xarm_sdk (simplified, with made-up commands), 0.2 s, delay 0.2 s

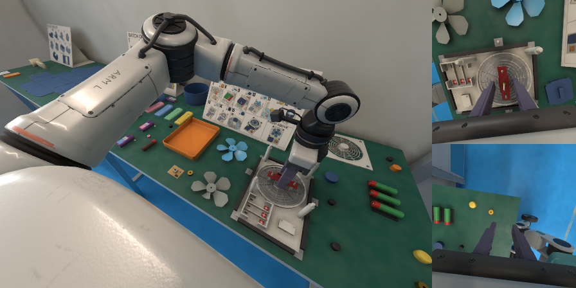R 316 -333 137, 0 0 -100, -100 -2 0, 40. L 450 -12 52, 0 1 -100, 100 2 0, 45. Base. Head 32 46. Camera 139 42 446, 59 37 -72, 53 -85 0
right.set_servo_cartesian([315.6, -333.3, 137.0, 179.7, 0.0, -88.9])
right.set_gripper_position(267)
left.set_servo_cartesian([449.8, -12.1, 52.3, -179.9, -0.3, 91.2])
left.set_gripper_position(297)
base.move(0.0, 0.0, 0.0)
head.move(31.7, 45.9)

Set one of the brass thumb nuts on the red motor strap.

right.set_servo_cartesian([315.5, -333.3, 137.1, 179.7, 0.0, -88.9])
left.set_servo_cartesian([436.6, 20.9, 120.9, -180.1, -0.2, 92.7])
base.move(0.1, 0.0, 0.0)
